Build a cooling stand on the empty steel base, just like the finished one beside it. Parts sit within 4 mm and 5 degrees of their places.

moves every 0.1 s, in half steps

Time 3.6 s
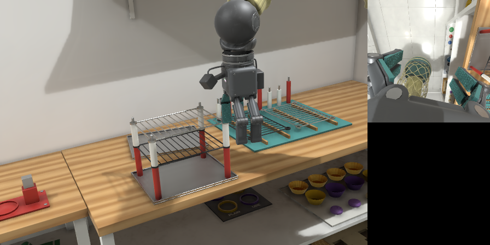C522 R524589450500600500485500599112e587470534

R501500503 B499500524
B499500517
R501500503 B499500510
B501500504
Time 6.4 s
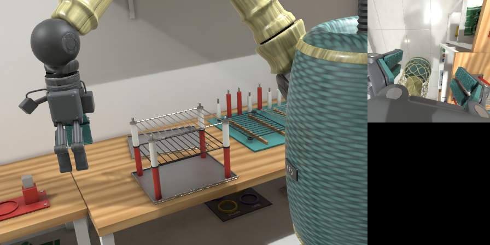C522 R439590438500600500488500599112e504470517

R503496503 B500500454
R501498503 B500500447
B500500440
B500500435
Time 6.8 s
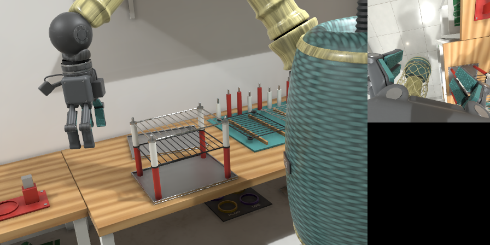C522 R440590465500600500505500600112e516470532

R502498501 B500500430
B500500426
B500500423
B500500420
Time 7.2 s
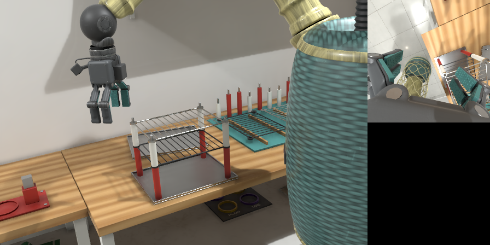C522 R449590501500600500527500596112e537470548

B500500419
B500500418
B500500419
B500500420
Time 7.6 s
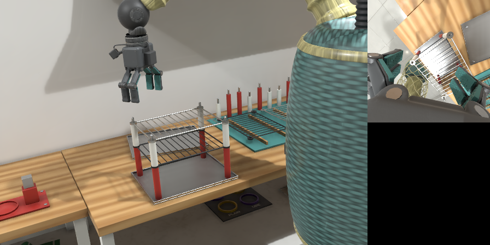C522 R467590536500600500550500587112e564470560

B500500422
B500500425
B501500430
B501500435
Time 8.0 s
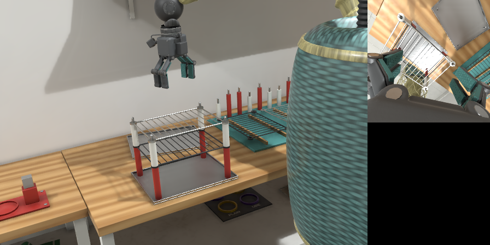C522 R490589563500600500568500573112e591470565

B500500440
B500500447
B500500455
B500500461
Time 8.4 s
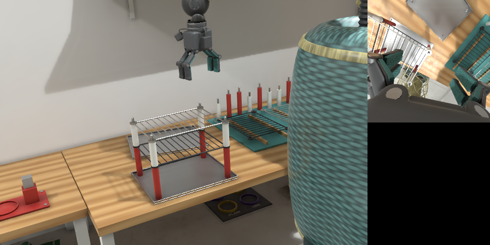C522 R509589578500600500578500562112e610470565

R496500498 B500500469
B500500478
B500500487
R497500497
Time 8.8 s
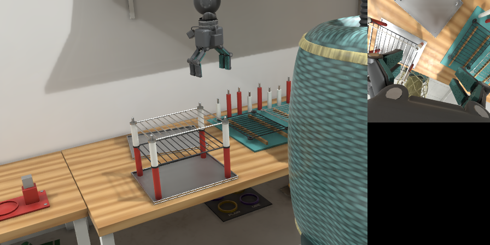C522 R517589583500600500582500557112e619470563

hold
hold
hold
hold
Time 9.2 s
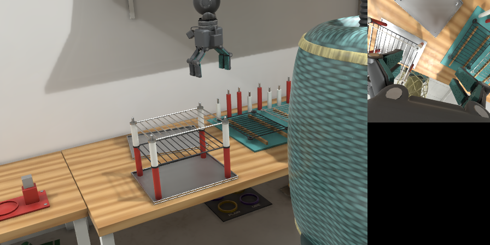C522 R517589583500600500582500557112e618470563

hold
R498508499e500508500
R500522500e500524500
R500538500e500538500
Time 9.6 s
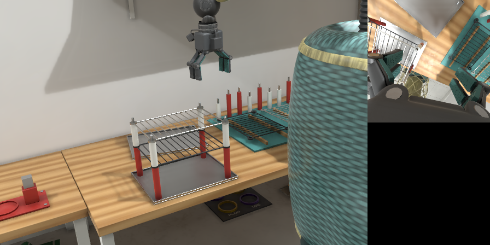C522 R517593583500600500582500557112e618473563

R500548500e497544501
R500552500e495544502
R501546498e497542501
R501540498e500540500
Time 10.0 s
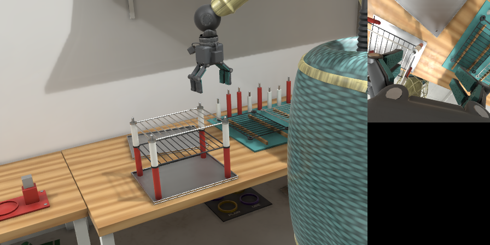C522 R517604583500600500582500557112e617482564

R500540500e500540500
R500540500e500540500
R498540499e500540500
R498538499e500540500
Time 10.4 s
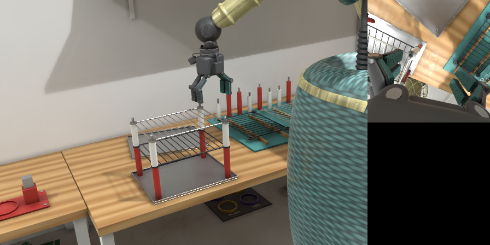C522 R517613583500600500582500557112e617491564

R500538500e500540500
R500536500e503540499
R501528498e508538497
Re505524498
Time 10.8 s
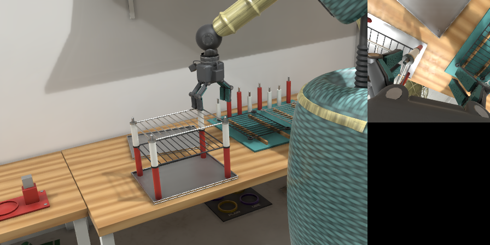C522 R516618583499600500582501557112e619499563

hold
hold
hold
hold
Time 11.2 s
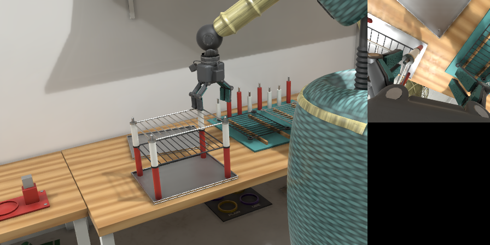C522 R516618583498600499582502557112e620500564

R504492502
R502470501502500496460
R499440502502500496460
R501426509501500498460
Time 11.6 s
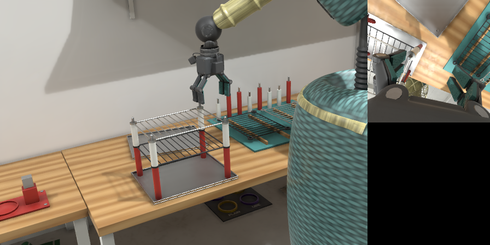C522 R517609583500600500582500557091e622499561

R511450546501502498460e523502507
R522486583501506498460e520518530
R525510601501508498500
R525514601500506500500
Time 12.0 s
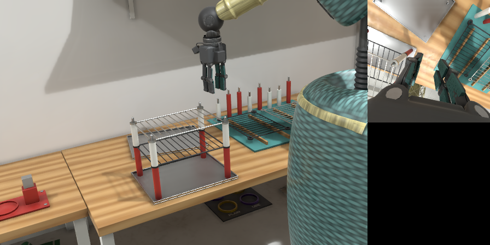C522 R521606601501600500584499554039e626501565

R525516597500506500500
R525522597501506498500e507530542
R525526597503506499500e504532543
R525526597502506501500
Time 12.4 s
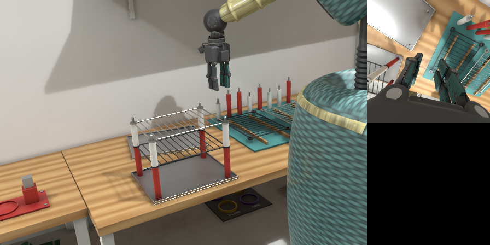C522 R527611622501600500587499550039e628508575

R526524595502506501500
R525526597503506499500
R525526597503506499500
R525526597501506498500e498540540
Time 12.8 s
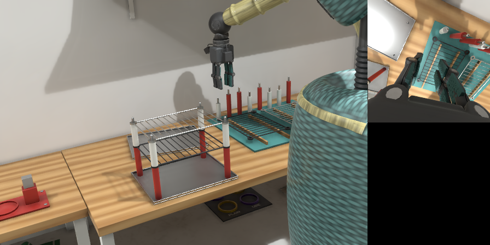C522 R532616643502600500589499546039e627515583

R526522595500506500500e498542542
R523524596502506501500e493540538
R523524592503506499500e490540535
R522522583503506499500e490538530
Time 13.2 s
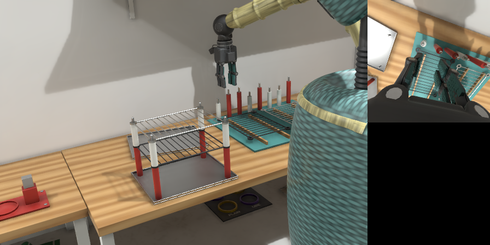C522 R538622664502600500591498542039e626524592

R517516563e493530523
R510510543502504501500e493520517
R503504519
R498500504
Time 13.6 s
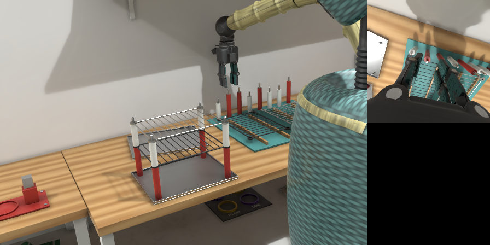C522 R540624672502600500592498540039e625529596

hold
hold
R498520499
R499540497
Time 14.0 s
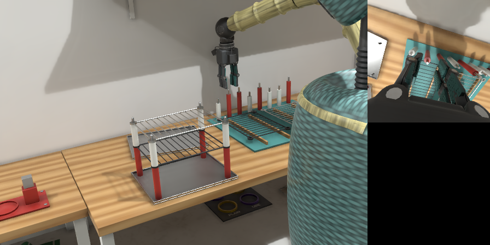C522 R540627672502600500592498540039e625530596

R499556497
R501560498
R500552500e496522516
R500536500
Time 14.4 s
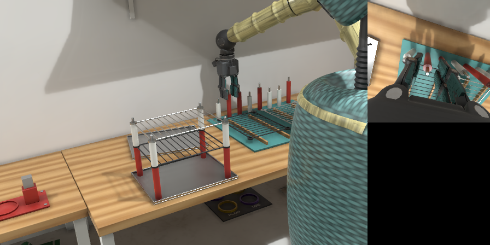C522 R540638672502600500592498540039e623533598

R501520498
hold
hold
R498498499500500500461
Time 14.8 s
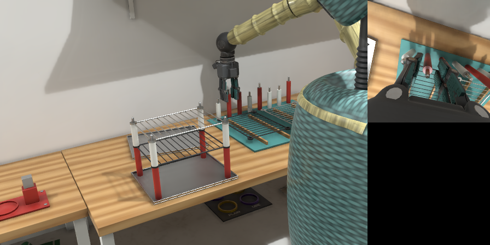C522 R540640672502600501592498540039e623534599

hold
hold
hold
hold
hold
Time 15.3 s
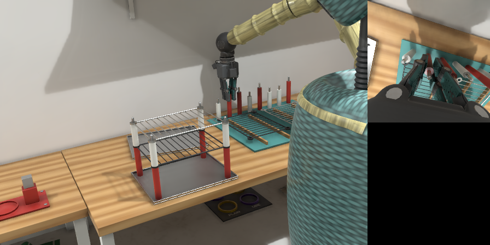C522 R540640672501600500592499540016e623535599

hold
R500480500
R501460498
R505444487
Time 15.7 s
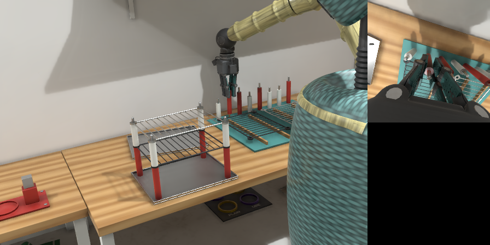C522 R540635671501600500592499540016e624533598

R510444472
R513458443e532460470
R510476418e535456467
R483490411e509462469
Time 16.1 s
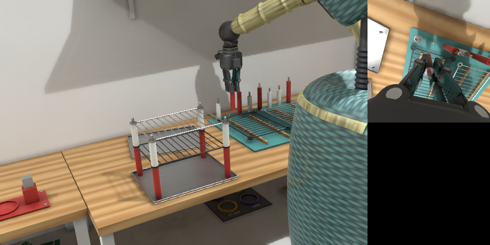C522 R542627658501600501592498540016e630524591

R450496417e476472475
R425504430e449486481
R414504441e436494487
R411506444e431498489
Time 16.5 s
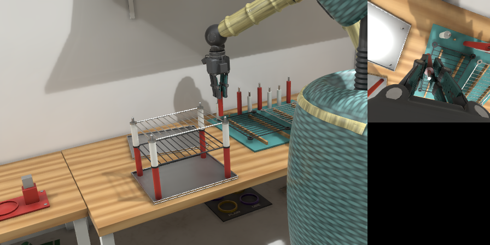C522 R525627643502600501592498540015e620520587

R412506446e432500487
R410506445e432502487
R410504445e430504486
R411504448e431506484
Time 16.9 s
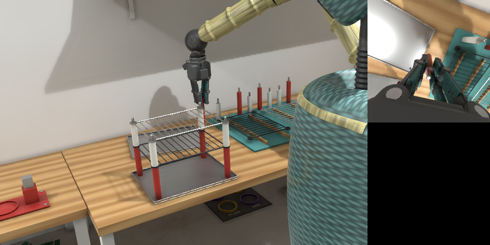C522 R506629631502600501592498540015e605520583

R412506446e430508482
R412506446e430510480
R412506446e429512479
R410504445e429514477
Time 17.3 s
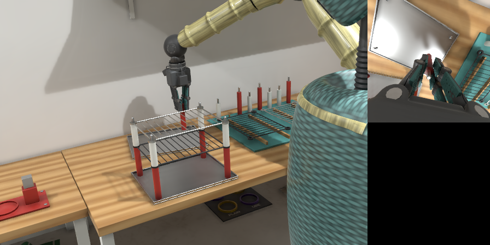C522 R486630620502600500592498540015e589522579

R412506446e429518477
R412506446e430520475
R410504445e429522473
R412506446e428526475
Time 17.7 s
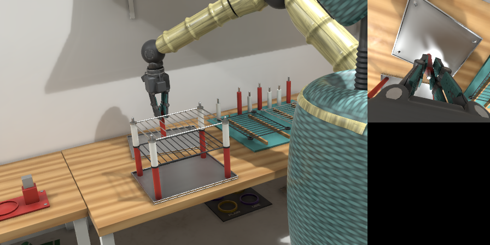C522 R467631608502600500592498540015e573526573

R414506447e432526472
R417506450e432528470
R422506453e438530472
R441504465e455524479
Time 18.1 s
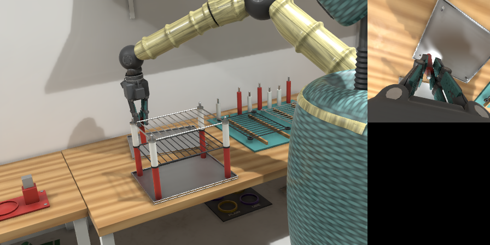C522 R449633597502600501592498540015e558533567

R461502475e469516485
R481500488
hold
hold
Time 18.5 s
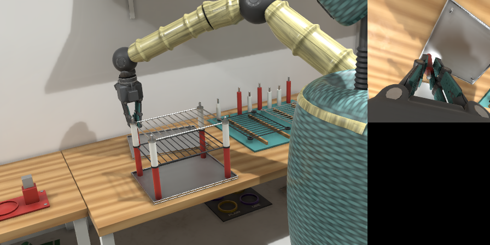C522 R446633595502600501592498540015e554535565

hold
hold
R501506487
R503512477
